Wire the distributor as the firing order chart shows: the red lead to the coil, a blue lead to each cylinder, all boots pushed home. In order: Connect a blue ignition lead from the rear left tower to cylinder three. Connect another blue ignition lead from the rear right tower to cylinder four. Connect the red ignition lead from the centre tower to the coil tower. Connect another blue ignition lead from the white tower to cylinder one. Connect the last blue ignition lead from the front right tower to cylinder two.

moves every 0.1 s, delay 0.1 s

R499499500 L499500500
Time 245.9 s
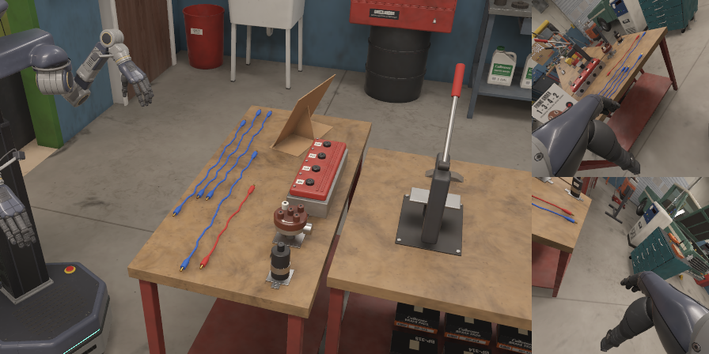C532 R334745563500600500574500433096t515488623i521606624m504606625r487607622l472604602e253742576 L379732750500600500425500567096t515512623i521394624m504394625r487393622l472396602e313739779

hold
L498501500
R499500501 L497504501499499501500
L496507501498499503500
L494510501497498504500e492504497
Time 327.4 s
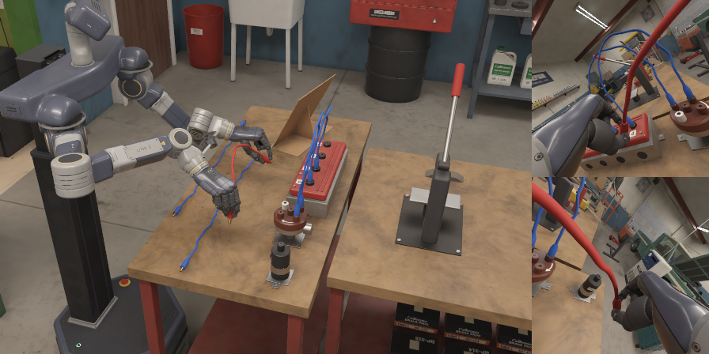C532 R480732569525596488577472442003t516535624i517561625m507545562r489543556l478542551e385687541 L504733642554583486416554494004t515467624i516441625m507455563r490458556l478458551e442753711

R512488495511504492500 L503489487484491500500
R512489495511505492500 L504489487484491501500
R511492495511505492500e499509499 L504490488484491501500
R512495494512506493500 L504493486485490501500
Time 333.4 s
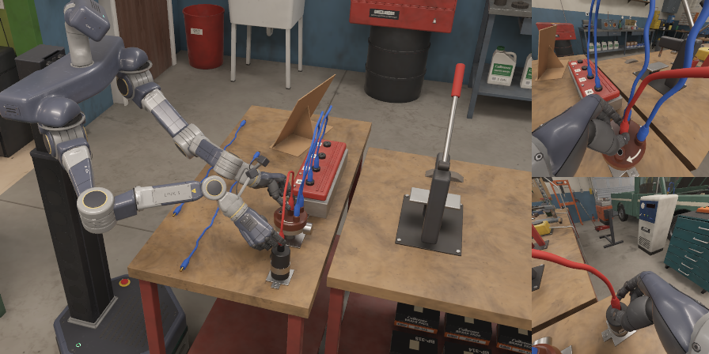C532 R513750561555577531546503411003t515534624i516560625m507545563r489543556l478542551e396715547 L521752607553578467446501416004t515467624i517441626m507455563r490457556l478458551e441732667

Rt505518494i503484494 Lt502482494i501518493
Lt502483494
R498497501t504513496i502488496 Lt502487496i501513495
R498498501t501505499i500496499 L499498502t501496499i501505499
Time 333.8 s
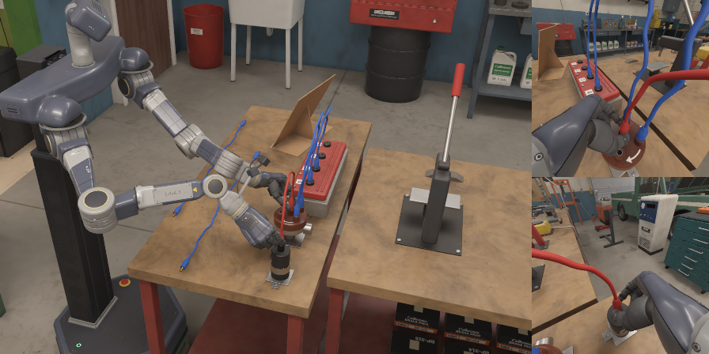C532 R513750561555577531546503411004t515534624i516561625m507545563r489543556l478542551e395715547 L522752606553578467446501416005t515467624i516441626m507455563r490457556l478458551e441732667

R498499501t499499500i499501500 L499499502t501501500i501499500
R498500501t500498500i500502500 L499500502t501502500i501498500
Rt500497500i500503500 L499501502t501503500i501497500
R499501501t500496500i500504500 Lt501503500i500496500
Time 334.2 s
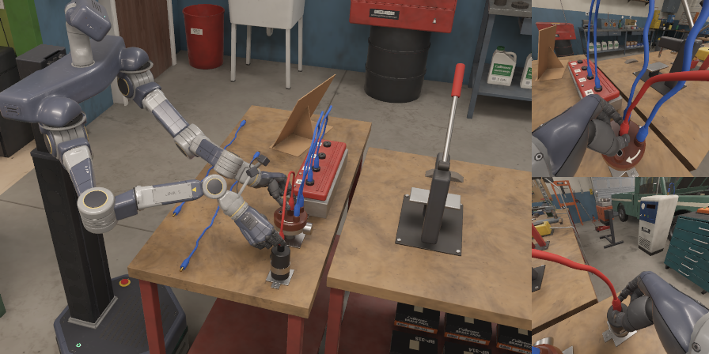C532 R512750560556577531546502411008t514531624i516563626m507545563r489543556l478542551e395715547 L522752606554577466446501416009t515470624i517438626m507455563r490457556l478458551e441732667

Rt500490500i499509500m500498503r500498503l500498504 Lt500504500i499494500m500502503r500502503l501502502
R497498501m500497505r500499503l500499503 L497498503t500502500i499496500m500502507r500501503l500501503
R494493499t501494500m500499509r500498506l501498505 L494493504m499501509r500502506l501502506
R491488497i500501500r500500504l501500503 L490488507l500501504
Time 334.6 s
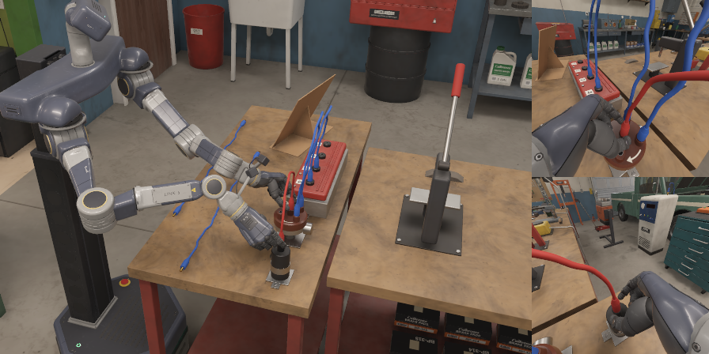C532 R511748560556577531546503411020t514522624i515572626m507542571r490541561l478540555e394715547 L520750607554577466446501416013t515473624i516433626m506457571r490459561l479460556e441732667

R487484496m500501505r500500503l500500503e491490493 L486484509m500500502r500500504l500500503
R479480496r500500502l500500502 L479481513m500499502r500500502l500500502
R472479497499500501500r500500502 L473479516501501501500i499500499r500500502
R469483500497498503500l501500501 L472482523504503502500r500500502e502512515
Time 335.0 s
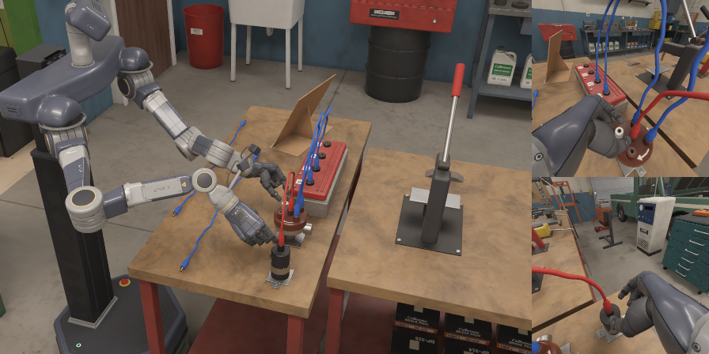C532 R503742558555578530546502411021t515521624i515572626m507543574r490541564l478540558e387711543 L512743612553578466445501416014t515473624i516433626m506456573r490459564l478461559e441737671

R469487504494496505500r500499501l501500501 L476487530507505503500m500500501r500500502l501500501
R473494507490495508500 L484493536511507504500
R477500509488494510500r500499501e497483497 L491497540514509505500
R479503510487494511500l500499501e500480498 L494498542515511506500
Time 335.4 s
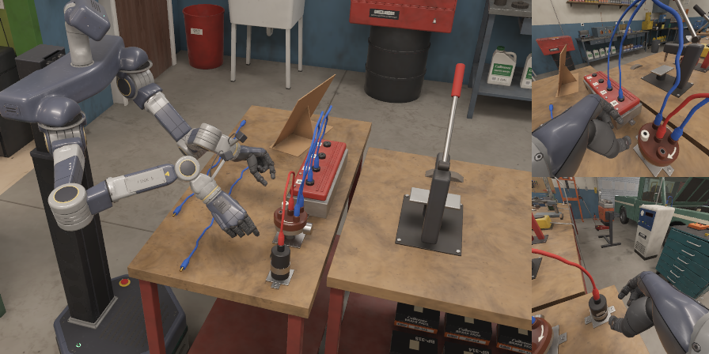C532 R489739560542588521553495415021t515521624i515572626m507543574r490540565l479540559e382705540 L504740629544586475435512425014t515473624i515433625m506456574r490459566l479461560e442743681

R479503509486494511500e501482499 L493498542515511506500
R478502509486493511500e503482500 L492499541515510505500
R478502510487493511500e503482501 L492499540515510505500
R478503510487494511500 L493499540515510506500
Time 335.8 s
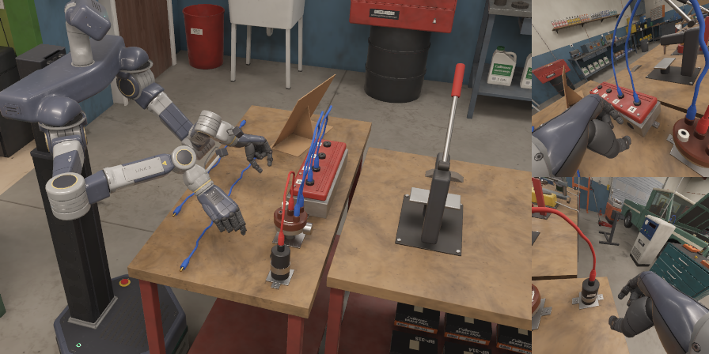C532 R479741563526596506562488423021t515521624i515572626m507543574r490540566l478539560e382697539 L501739647534593489422521441014t515473624i515433625m506456574r490459566l479461560e444748693

R479503510487494511500 L493498541515510506500e496509520
R479504510487493511500 L492499541515511506500e489514514
R479504510487493511500 L492499540515511505500e488514512
R480504510487494511500 L493500540515510505500e491512515
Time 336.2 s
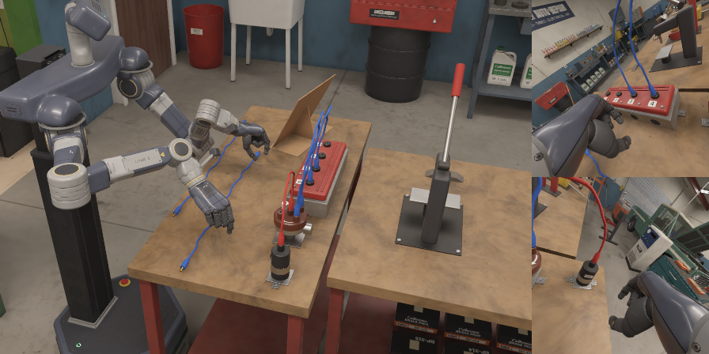C532 R471743566512599490571485431021t515521624i515572626m507543574r490540566l478539560e384691540 L498739663526596504413525457014t515473624i515433625m506456574r490459566l479461560e441753700

R481506510487494511500 L494501540515510506500e493509518
R483508509486494511500 L496503540515510506500
R484510508486494511500 L497505539515510505500
R485511508487493511500 L498506538515511505500
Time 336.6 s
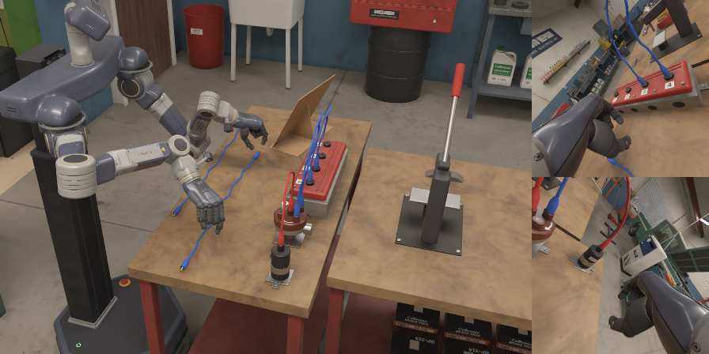C532 R463747569497595470579484441021t515521624i515572626m507543574r490540566l478539560e390686543 L496740681521595522406526477014t515473624i515433625m506456574r490459566l479461560e438757709

R485512508487493511500 L498507537515511506500
R484512508487494511500e520494512 L498507537515510506500
R484512507487494511500 L498507538515510505500
R485512507487494511500 L498506538515510505500
